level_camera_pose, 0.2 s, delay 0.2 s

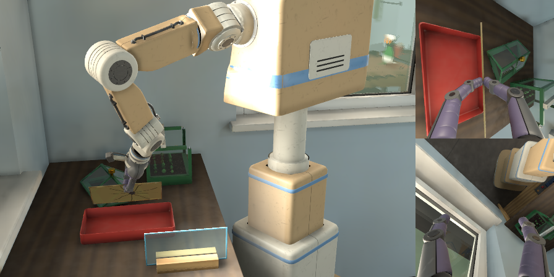R 335 268 1825, 0 100 0, -66 0 -75, 126, tips 0 -74 146, 0 74 147. L -249 602 1288, -37 79 49, -12 -56 82, 0, tips 0 4 145, 0 -9 146. Base. Camera 1490, 0 34 94, 100 1 0
R584567706500600500434500425126t500500500i500500500 L438650572463579549488444582000t500500500i500500500 B500500500

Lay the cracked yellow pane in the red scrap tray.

L438660572464578550490443582001t500481489i500528483
